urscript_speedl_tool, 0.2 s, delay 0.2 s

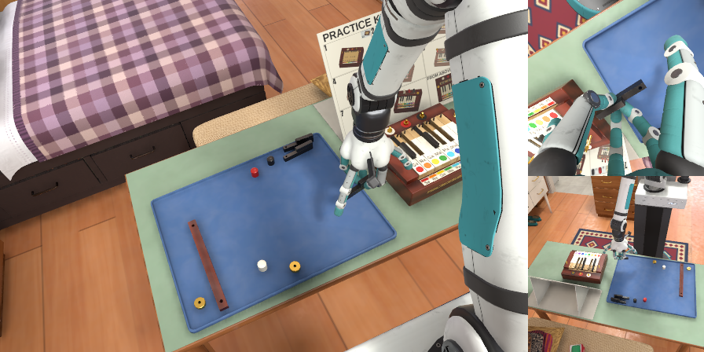R 128 718 555, 0 100 0, -55 0 84, 10, tips 0 -12 147, 98 -32 140, 8 11 147, -7 11 147, -99 -32 140. Base. Camera 826, -10 77 63, 99 13 0

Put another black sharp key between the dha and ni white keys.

speedl(in_tool([-0.244, 0.111, -0.031, 0.06, -0.02, 1.68]), a=5)
rq_move(255)
set_thumb([0.000, 0.000, 0.000])
set_index([0.000, 0.000, 0.000])
set_middle([0.000, 0.000, 0.000])
set_ring([0.000, 0.000, 0.000])
set_little([0.000, 0.000, 0.000])
set_base([0.000, 0.000, 0.00])
